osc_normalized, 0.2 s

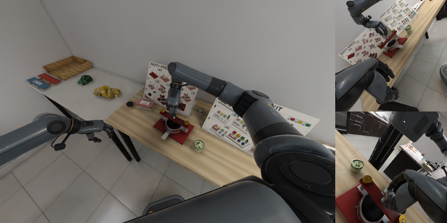R 533 -175 160, -2 1 -100, -82 57 2, 21, tips 17 27 123, 25 67 125, 6 64 125, -14 43 56. L 485 215 133, 1 -2 -100, -34 94 -2, 34, tips 17 -22 124, 26 -72 125, 6 -72 124, -13 -40 66. Base. Camera 126 -21 644, 65 -18 -74, -27 -96 0

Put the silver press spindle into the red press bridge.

[0.000, -0.001, -0.029, 0.000, 0.000, 0.000, 0.86, 0.000, 0.000, 0.000, 0.000, 0.000, 0.000, 0.000, 0.000, 0.000, 0.000, 0.000, 0.000, 0.000, 0.000, 0.000, 0.000, 0.000, 0.000, 0.30, 0.000, 0.000, 0.000, 0.000, 0.000, 0.000, 0.000, 0.000, 0.000, 0.000, 0.000, 0.000, 0.000, 0.000, 0.000]
